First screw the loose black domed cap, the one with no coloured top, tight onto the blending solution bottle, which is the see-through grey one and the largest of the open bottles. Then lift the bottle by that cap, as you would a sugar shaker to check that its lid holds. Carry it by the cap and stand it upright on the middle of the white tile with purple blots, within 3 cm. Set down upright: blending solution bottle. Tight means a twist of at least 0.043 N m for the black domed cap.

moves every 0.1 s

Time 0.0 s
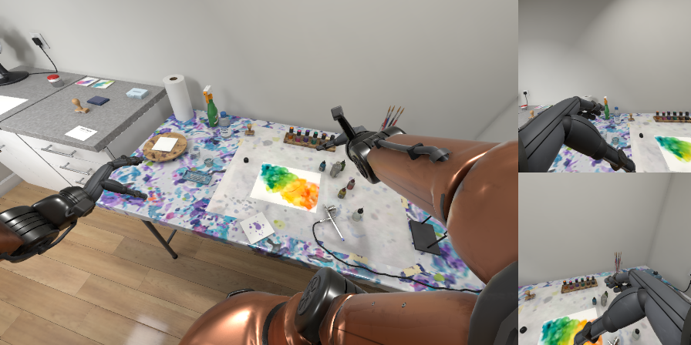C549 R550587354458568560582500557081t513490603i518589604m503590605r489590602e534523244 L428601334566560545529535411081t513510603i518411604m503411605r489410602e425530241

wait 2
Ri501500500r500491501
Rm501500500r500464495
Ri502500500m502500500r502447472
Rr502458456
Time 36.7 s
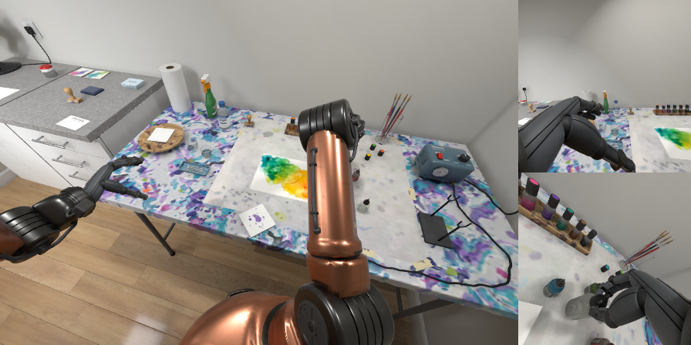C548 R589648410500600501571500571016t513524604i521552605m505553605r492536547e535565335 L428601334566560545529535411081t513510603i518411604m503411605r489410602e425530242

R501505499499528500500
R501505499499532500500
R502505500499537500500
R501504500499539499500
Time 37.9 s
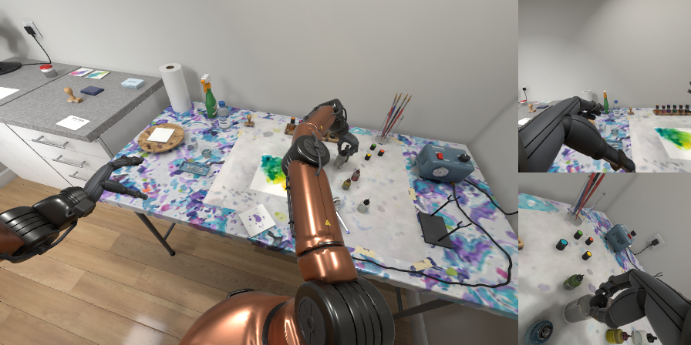C549 R589649410500600501598500482015t512524604i520552605m505553605r492536547e530595344 L428601334566560545529535411081t513510603i518411604m503411605r489410602e425530242

R501500500t502512497i499495499m500494498
Rt500501500i500499500m500499500
Rt499498500i500502500m500502500
R499499499t499496500i500504500m500504500
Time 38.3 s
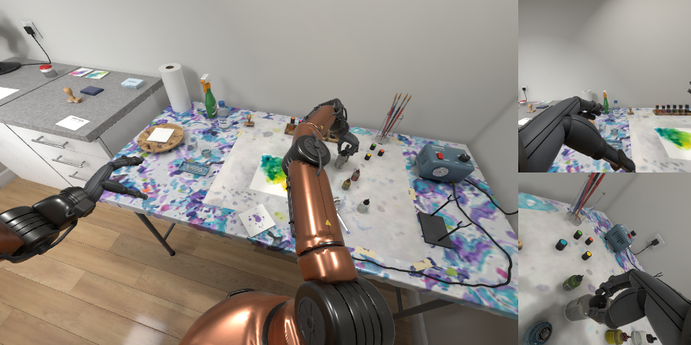C549 R589648409500600500598500482019t512522605i521553605m505554605r492536547e530595344 L428601334566560545529535411081t513510603i518411604m503411605r489410602e425530242

R499498499t500492500i500510500m500510500r500499502
Rt500492500i500509500r500499504
Rt500495500r500499504
R500499500t500499500r500499505
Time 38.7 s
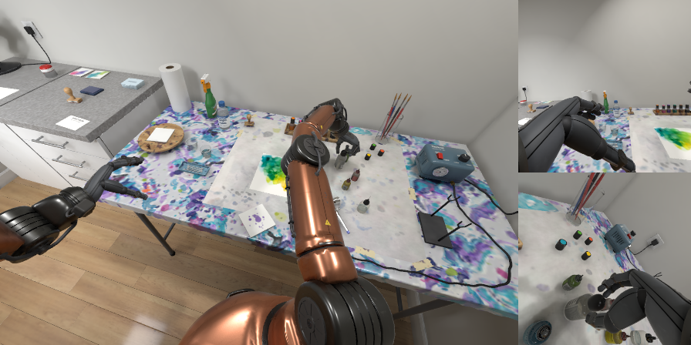C549 R589648409500600500598500482036t512514605i521563605m505563605r492535551e530594343 L428601334566560545529535411081t513510603i518411604m503411605r489410602e425530242

Ri499501500r500499504
hold
Rr500500502
R500499500500496500500t501498500i500503500m500503500
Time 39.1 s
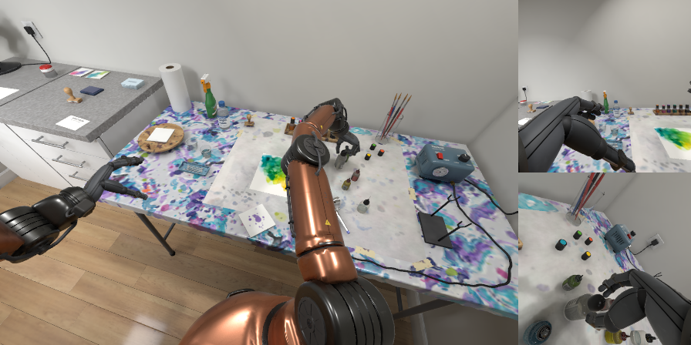C549 R589648409500600500598500483036t512515605i520563605m505564605r492534555e530594343 L428601334566560545529535411081t513510603i518411604m503411605r489410602e425530242

R500499500500488500500
R499499500500475500500m500502500
R499499500500460500500
R499499499500450500500t500499500
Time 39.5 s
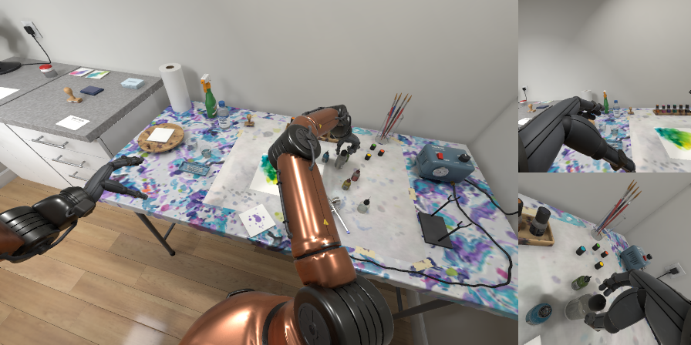C549 R589648410499600500596501527040t513513605i520566605m505566605r492534556e522585341 L428601334566560545529535411081t513510603i518411604m503411605r489410602e425530241

R499500499500448500500
R499500499500451500500
R499499500500457500500
R498498501500462500500
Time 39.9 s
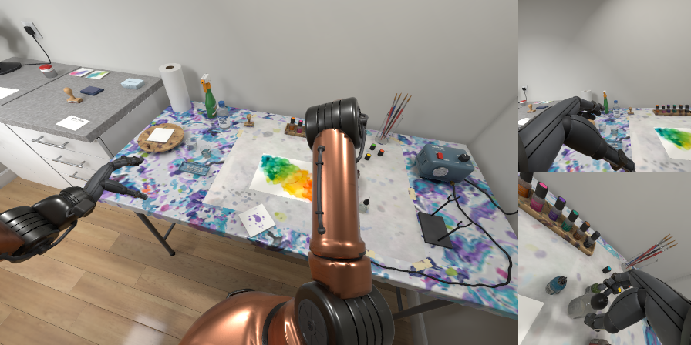C549 R588648409500600499558501582041t513513605i520566605m505566605r492534556e538563334 L428601334566560545529535411081t513510603i518411604m503411605r489410602e425530242

R499498501500464500500
R500497502501464500500
R501497502501462501500
R502497501501460501500e550514486
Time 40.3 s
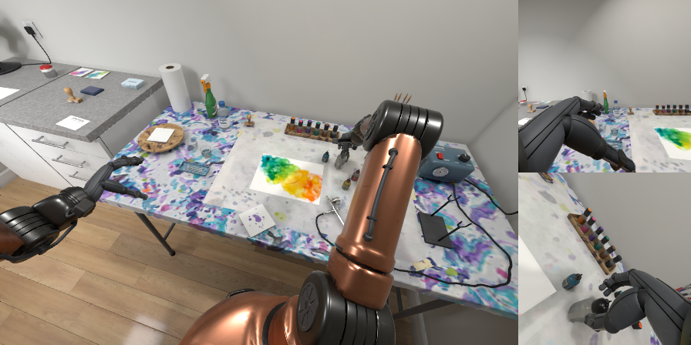C549 R588647410501600499506501600041t513513605i520566605m505566605r492534556e563560325 L428601334566560545529535411081t513510603i518411604m503411605r489410602e425530242

R503498501501454501500
R502500501500448501500
R503501499500452501500
R503501498500461501500t500502500i500498500m500497500
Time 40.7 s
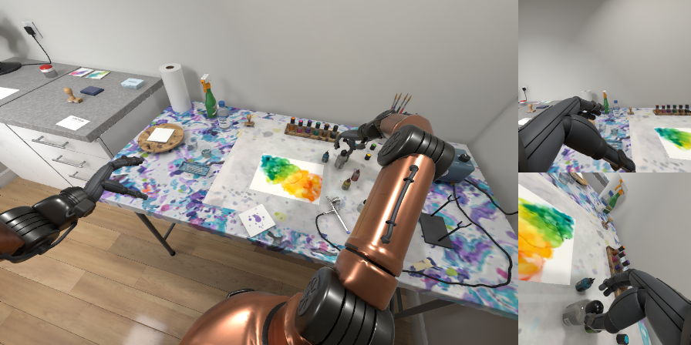C549 R588647410501600500441500581041t513513605i520566605m505566605r492534556e577573325 L428601334566560545529535411081t513510603i518411604m503411605r489410602e425530242

R502501499500474501500t500506499m500498500
R501501499500486501500t500502500i500498500m500498500
R500501499500494500500t500506499i500497500m500497499r500500499
R500500499t500499500i500499500m500499500r499500500
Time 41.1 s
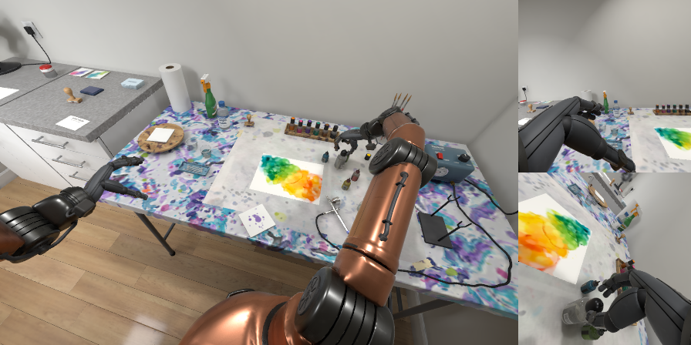C549 R588647410500600500426500567033t513518604i520563605m505563605r492534555e578584328 L428601334566560545529535411081t513510603i518411604m503411605r489410602e425530242

Rr499500500
Rr500500501
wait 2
R501500499t500502500
R503500498t500509499i500496500m500496499r500500498
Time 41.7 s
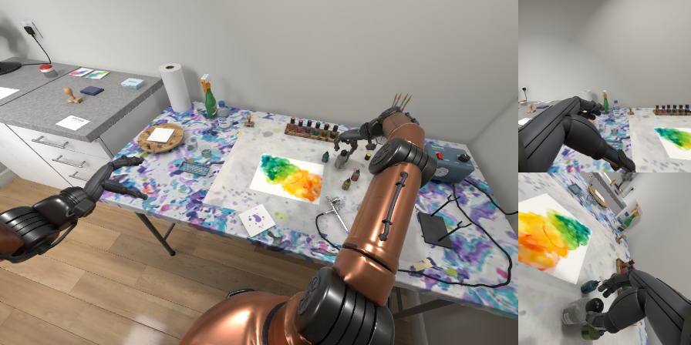C549 R589647410500600500426500567035t513516604i520563605m505563605r492534556e578584328 L428601334566560545529535411081t513510603i518411604m503411605r489410602e425530242

R504499497t500504500m500496500r500500499
Rt500503500i500496500m500496500
Rt500502501i500496500m500496501r500500501
Ri500496500m500496500
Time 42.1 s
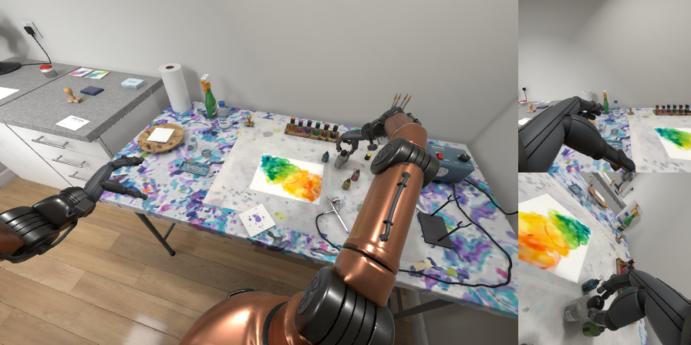C549 R589647409500600500426500567024t513521604i520558605m505558605r492534555e578584328 L428601334566560545529535411081t513510603i518411604m503411605r489410602e425530242

Rt500503500i500496500m500495500
R500500500t500504500i500496500m500495500
Rt500505500i500496500m500495500
R500501500t500499500i500496500m500501500
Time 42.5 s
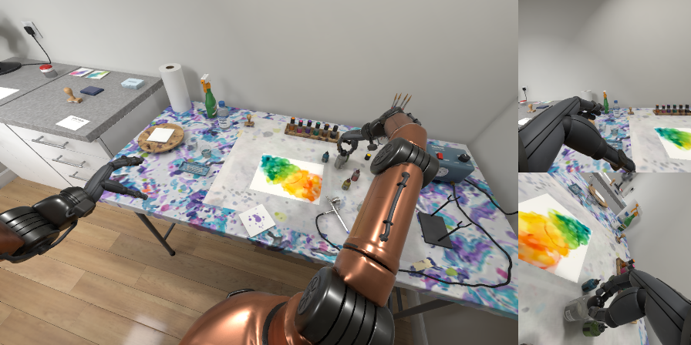C549 R590647409500600500426500567017t513523605i520553605m505553606r492534556e578584328 L428601334566560545529535411081t513510603i518411604m503411605r489410602e425530242

R500502500i500495500m500501500
R500504500t500507499i500499500m500497499
R500504500t501516496i499496499m500492498r500500498
R500504499t502521493i499494497m500491496
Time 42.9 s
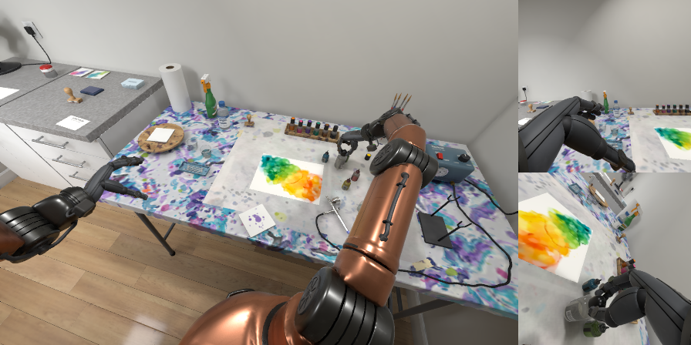C549 R589648409500600500426500567016t513524605i520552606m505553605r492534555e579585328 L428601334566560545529535411081t513510603i518411604m503411605r489410602e425530242

R500504499t502521493i498492497m499490496r500500497
R501504500t502523492i498491497m499488495
Ri498491497r500500498
R500504500t501523491r500500498
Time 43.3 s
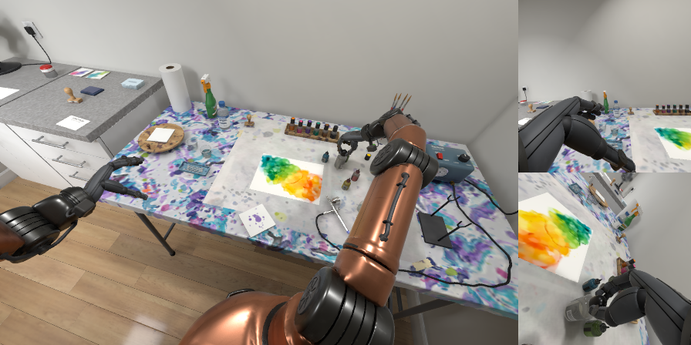C548 R590648409500600501426500567014t513526605i520551605m505553605r492534552e579585328 L428601334566560545529535411081t513510603i518411604m503411605r489410602e425530242

R500505500r500500498
hold
Rr500500498
hold
R500505500499503500500
R500505500499510500500r500501498
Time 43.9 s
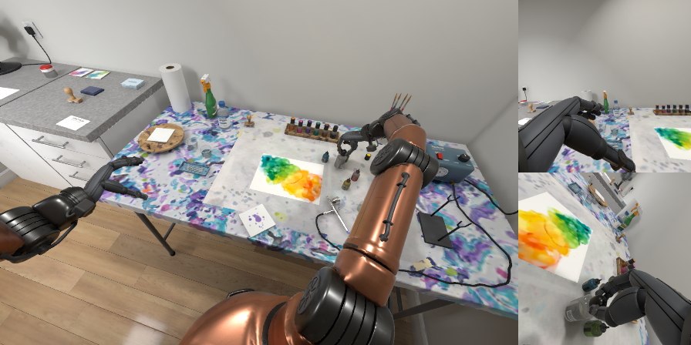C548 R590648409500600500427500569014t513526604i520551605m505554605r492534549e579584328 L428601334566560545529535411081t513510603i518411604m503411605r489410602e425530242

R500505500499519500500
R499505500499529500500
R499505500500537500500
R499505499500542500500r500501499
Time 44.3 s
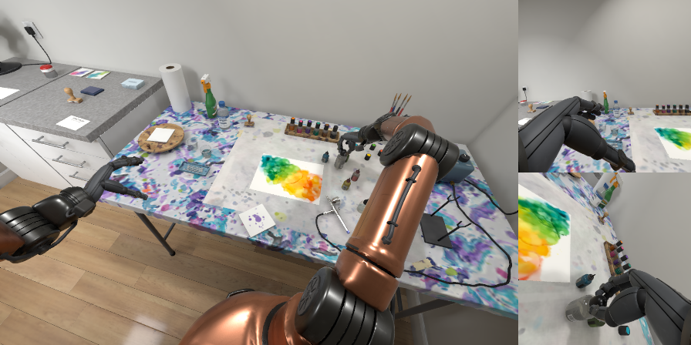C548 R589648410500600500460500591014t513526604i520551605m505554605r492535547e577570324 L428601334566560545529535411081t513510603i518411604m503411605r489410602e425530242

R499505499499543500500
R499506500499541500500
R499506500499537500500
R500505499499533500500
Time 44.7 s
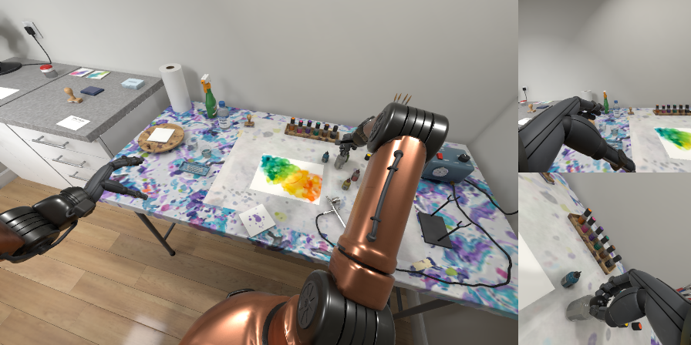C548 R589648410500600500518500598014t513526604i520551605m505554605r492536547e564560326 L428601334566560545529535411081t513510603i518411604m503411605r489410602e425530242

R500505499499529500500
R500506499499527500500
R500506499499526500500
R500505499499526500500
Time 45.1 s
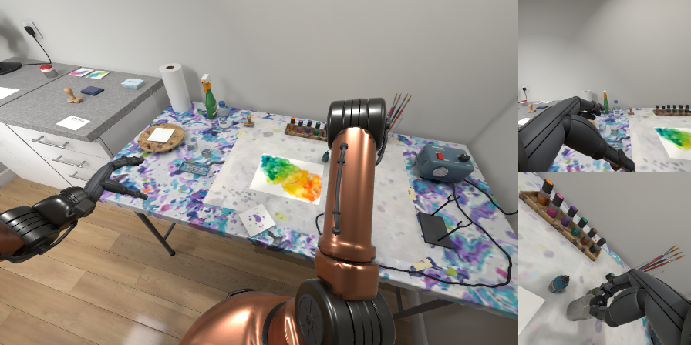C548 R589648410500600501555500583014t513526604i520551605m505554605r492536547e544561333 L428601334566560545529535411081t513510603i518411604m503411605r489410602e425530242

R500505499499527500500
R501505499499529500500
R501505499499532500500
R501505499499538500500
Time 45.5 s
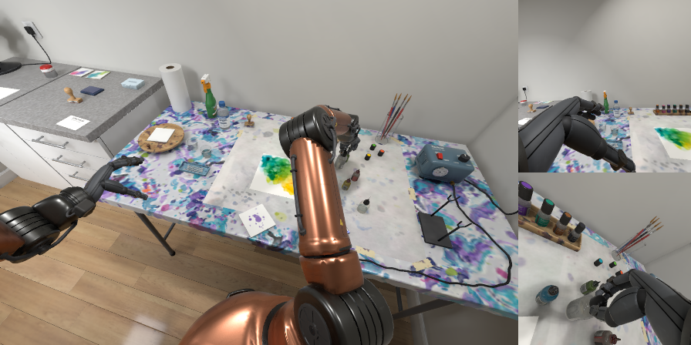C548 R589648410499600501584500554014t513526604i520551605m505554605r492536547e526574339 L428601334566560545529535411081t513510603i518411604m503411605r489410602e425530242

R500504500499542499500t501522492m500487494
R499504500499543499500
R500505500499538500500
R500504499500529500500
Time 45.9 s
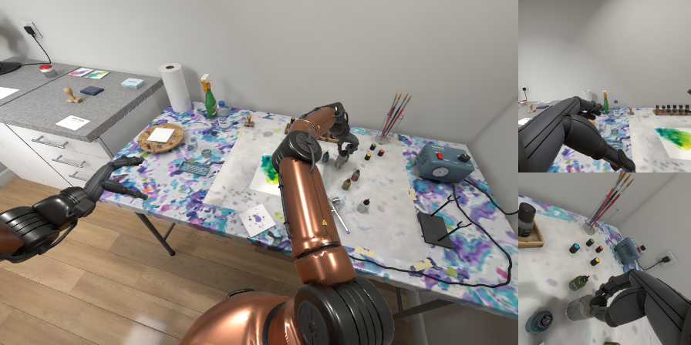C549 R589648410500600500600500498014t512526604i520551605m505554605r492536547e526592343 L428601334566560545529535411081t513510603i518411604m503411605r489410602e425530242

R500504499500518500500
hold
hold
hold
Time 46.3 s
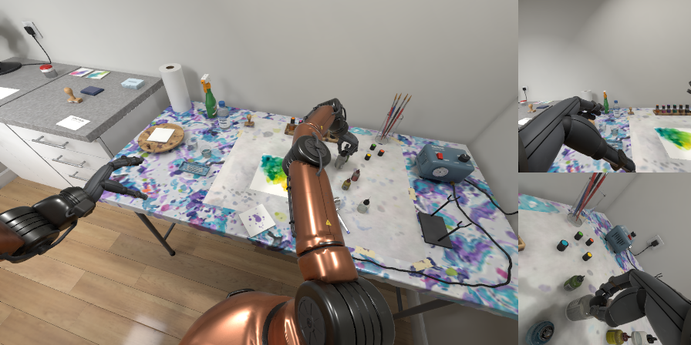C549 R589648410501600500598500483014t512526604i520551605m505554605r492536547e531595344 L428601334566560545529535411081t513510603i518411604m503411605r489410602e425530242

R500500500t501513496i499495498m500492497
R500500499t500501500i500499500m500499500
R500500499500501500500t500498500i500502500m500502500
R499498500500499500500t500497500i500504500m500504500
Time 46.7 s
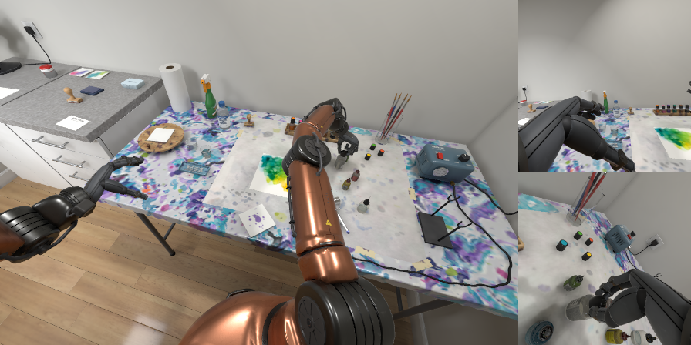C549 R589648410500600500598500482018t512523605i520553605m505555605r492536547e531595344 L428601334566560545529535411081t513510603i518411604m503411605r489410602e425530242

R500498500500491500500t500492500i500510500m500509500r500499502
R500499499500481500500t500490500i500512500m500511500r500499504
R499499499500466501500t500493500i500508500m500506500r500498505
R500498499500454501500r500499505
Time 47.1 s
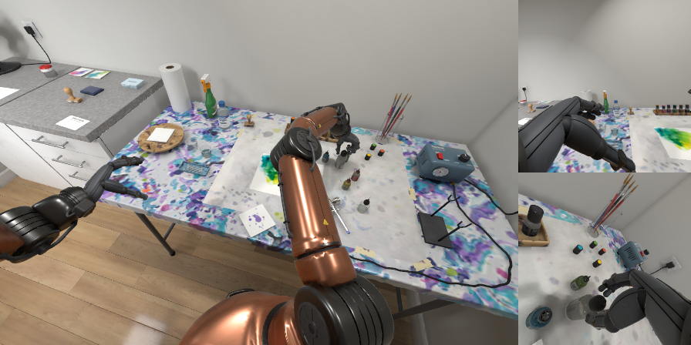C549 R589648410499600500598501520038t512514605i520564605m505565605r492534551e523588342 L428601334566560545529535411081t513510603i518411604m503411605r489410602e425530241

R500499498500450500500r500499505
R500501498500450500500
R499500500500455500500r500500502
R499498501501461500500
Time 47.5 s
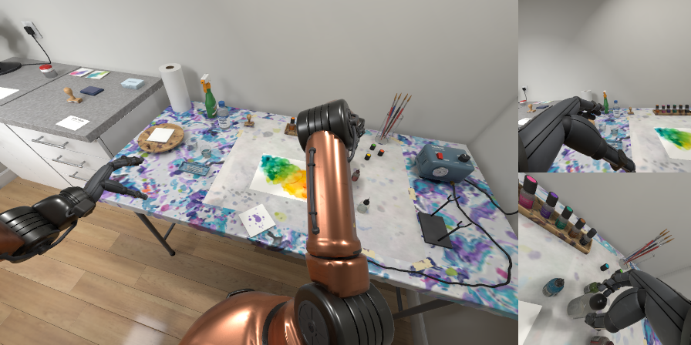C549 R589648409500600499563501578038t512514605i520564605m505565605r492534555e535565335 L428601334566560545529535411081t513510603i518411604m503411605r489410602e425530242

R499498501501464500500
R500498500501464500500
R501497500501463500500
R502496501500461501500e553509483
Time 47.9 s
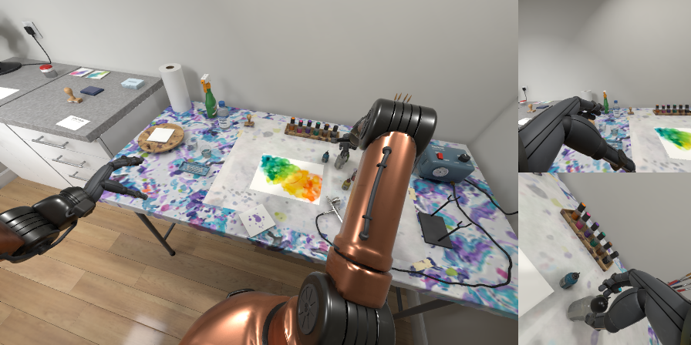C549 R588648409501600500514500599038t512514605i520564605m505565605r492534555e561559326 L428601334566560545529535411081t513510603i518411604m503411605r489410602e425530242

R503497501500457501500e545520489
R503500500500450501500
R504501499501449501500
R504501498500456502500
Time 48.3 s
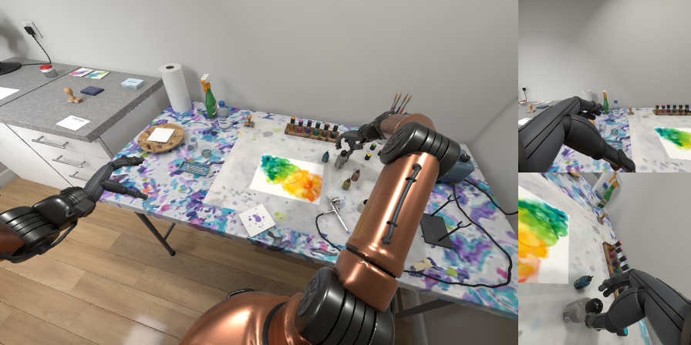C549 R589647410501600501446500584038t512514605i520564605m505565605r492534555e577571324 L428601334566560545529535411081t513510603i518411604m503411605r489410602e425530242

R503501498500468501500t501503499i500499500m500498499
R502501498500481501500t501510499i500496500m500495499r500500499
R501501498500490500500t500504500i500499500m500498500r500501500
Rt501510498i500495499m500495499r500500499
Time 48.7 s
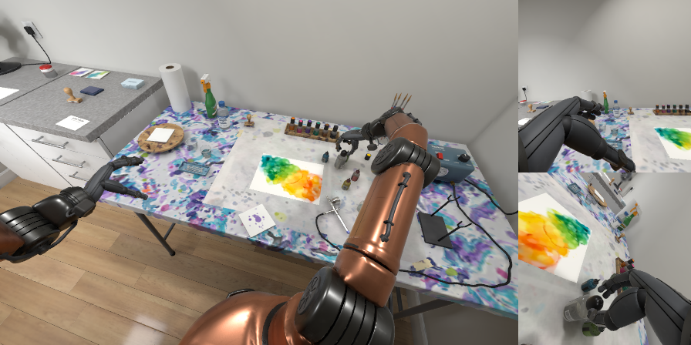C549 R589647409500600501426500567029t513520604i520562605m505562605r492534555e579584328 L428601334566560545529535411081t513510603i518411604m503411605r489410602e425530242

Rt500496500i501500500m500501500r500500501
Ri500501500
Rm500502501
hold
hold
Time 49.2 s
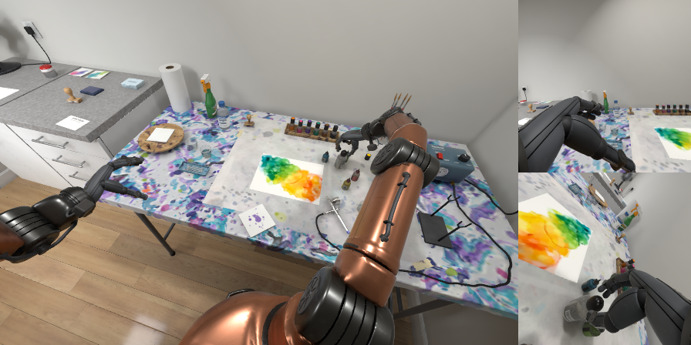C549 R589647409500600500426500568033t513516604i520562605m505562605r492534556e579584328 L428601334566560545529535411081t513510603i518411604m503411605r489410602e425530242

hold
Rt500503500i500497500m500497500
R501500500t500506499i500498500m500497499r500500499
R501500499t500503500i500498500m500497500r500500499
Rt500503500i500496500m500495500r500499500
Rt500502501r500500501
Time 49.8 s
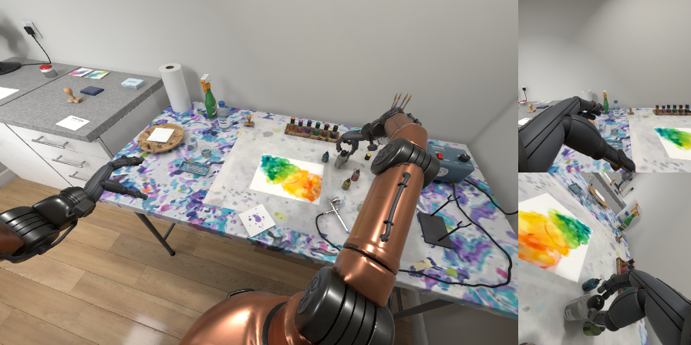C549 R590648409500600500426500568025t513520604i520559605m505558605r492534555e579584328 L428601334566560545529535411081t513510603i518411604m503411605r489410602e425530242

Ri500496500m500495500
Rt500503500i500496500m500495500
Rt500504500i500496500m500495500
Rt500505500i500496500m500497500
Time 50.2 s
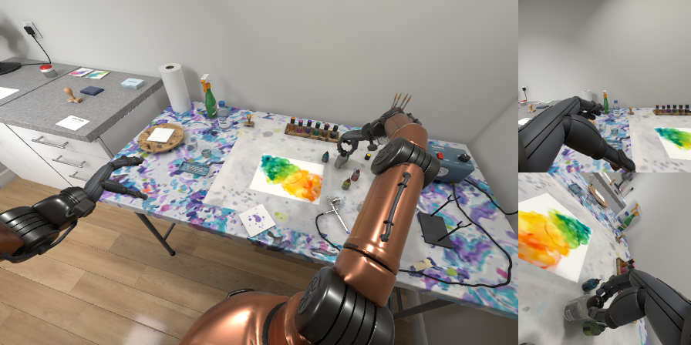C549 R590647409500600500426500568018t513523605i520554605m505553606r492534556e579584328 L428601334566560545529535411081t513510603i518411604m503411605r489410602e425530242

R500502500t500499500i500496500m500501500
R500504500t500502499i500501500m500498499
R500505500t500512497i499497499m500493498r500500498
R501505500t502522493i499492497m500489496
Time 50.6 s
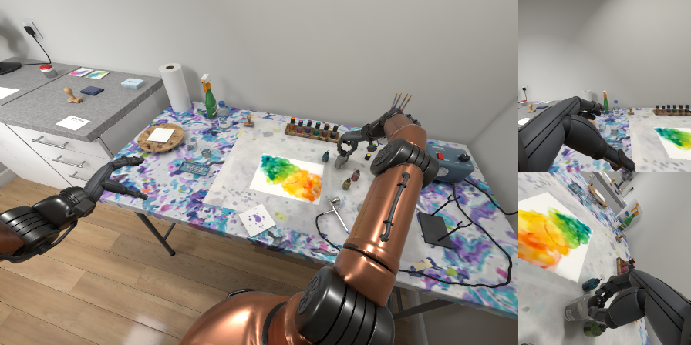C549 R590648409500600501426500568016t513524604i520553605m505552605r492534556e579584328 L428601334566560545529535411081t513510603i518411604m503411605r489410602e425530242

R501505499t502527490i498488496m499486494r500500497
hold
R500506499r500500498
Rm501486493r500500498
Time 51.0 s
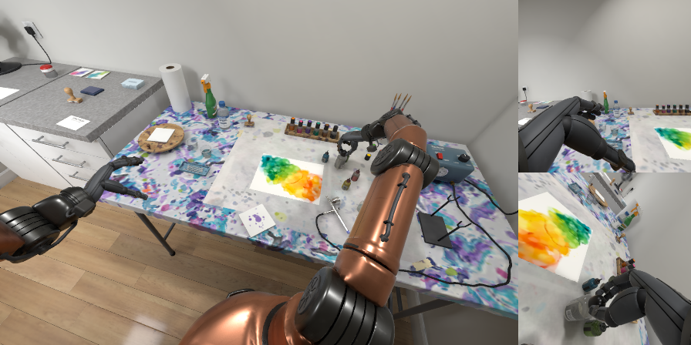C548 R590648409500600501426500568014t513525604i519552605m503552605r492534553e579584328 L428601334566560545529535411081t513510603i518411604m503411605r489410602e425530242

Rr500500498
hold
Rr500500498
R500507499
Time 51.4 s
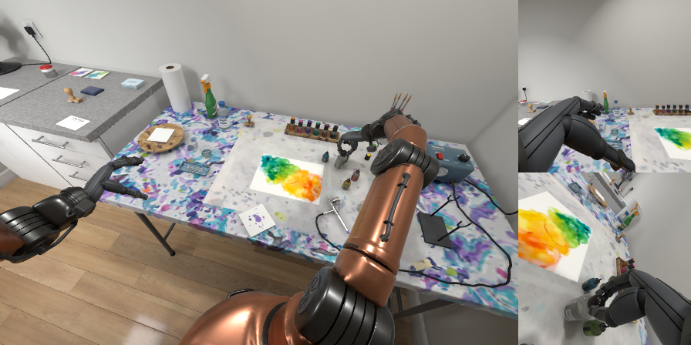C548 R590648409501600501426500568015t513525605i519552605m506553605r492534550e579584328 L428601334566560545529535411081t513510603i518411604m503411605r489410602e425530242

R500507499499505501500
R500507499499513501500r500501498
R499506500498523500500
R499506500498531500500
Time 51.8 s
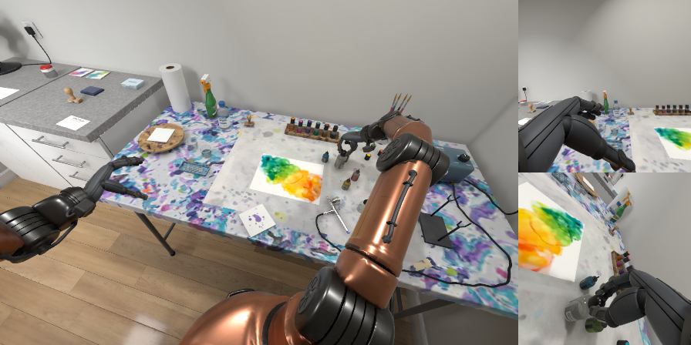C548 R590648410500600501440499580015t512525604i520552605m506553605r492535548e579577326 L428601334566560545529535411081t513510603i518411604m503411605r489410602e425530242

R499507499499535500500
R499507499499537500500r500501499
R499507499499538500500
R499507499499537500500
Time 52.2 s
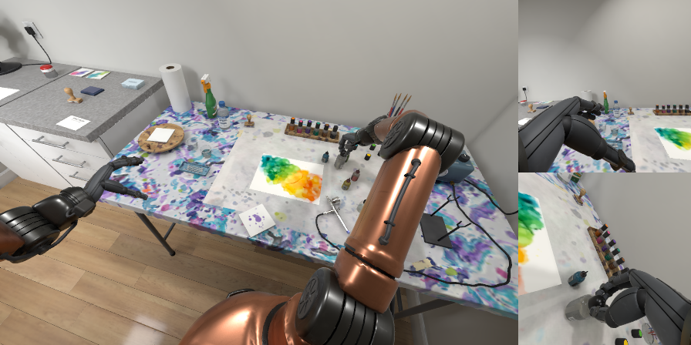C548 R590648410500600501490499599015t511525604i519551605m506553605r492536547e573564323 L428601334566560545529535411081t513510603i518411604m503411605r489410602e425530242

R499507499499534500500t505526489
R499507499499531500500
R499507499499528500500
R499507499498525500500
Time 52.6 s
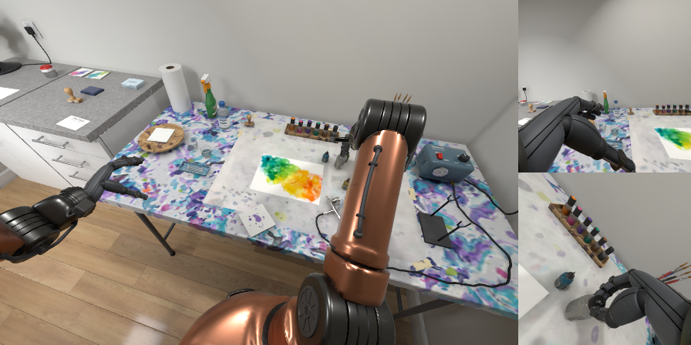C548 R590648410500600501535499594015t511525604i520551605m506553605r492536547e556559328 L428601334566560545529535411081t513510603i518411604m503411605r489410602e425530242

R499507499498524501500
R500507499499524500500t506525490
R500507498499524500500
R500507498499525500500
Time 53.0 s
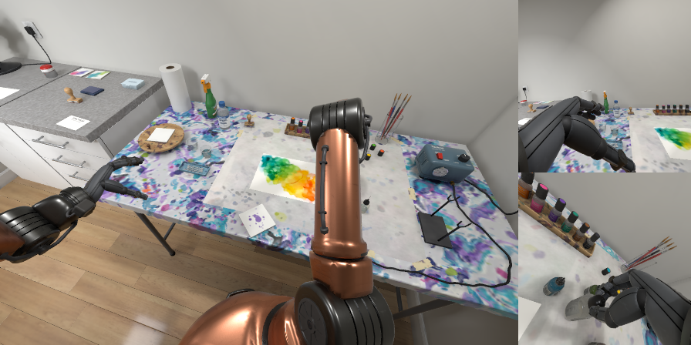C548 R590648410500600501565499576015t513525604i520552605m506553605r492536547e538564335 L428601334566560545529535411081t513510603i518411604m503411605r489410602e425530242

R500506499499528500500
R500506500499530500500
R500506500499534500500
R500505500499537501500
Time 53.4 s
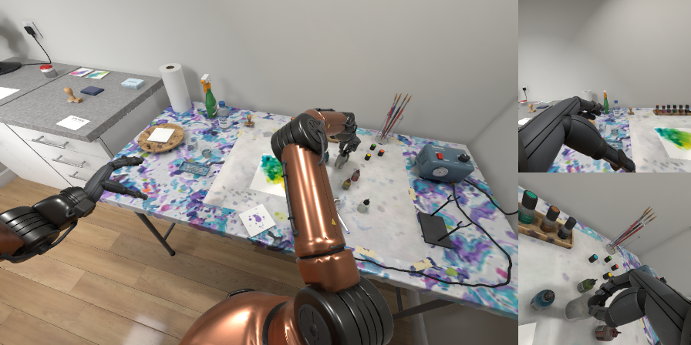C548 R590648410500600501591499542015t514525604i520552605m506553605r492536547e523579340 L428601334566560545529535411081t513510603i518411604m503411605r489410602e425530242

R499505500499538500500
R499506500500538500500
R499506500500531500500
R500506500499521500500
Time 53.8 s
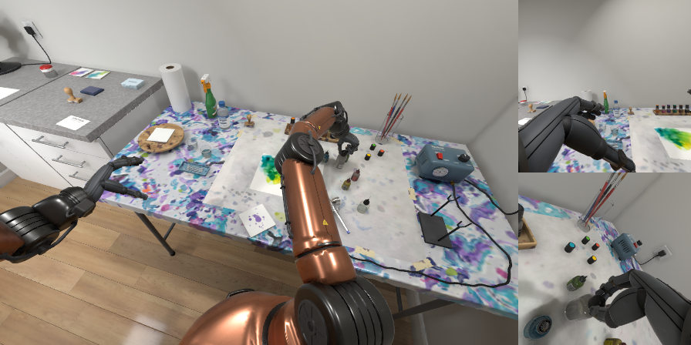C548 R589648410501600501600499492015t512525604i520552605m506553605r492536547e527593343 L428601334566560545529535411081t513510603i518411604m503411605r489410602e425530242

R500506499499512501500
hold
R499505499500501501500
hold
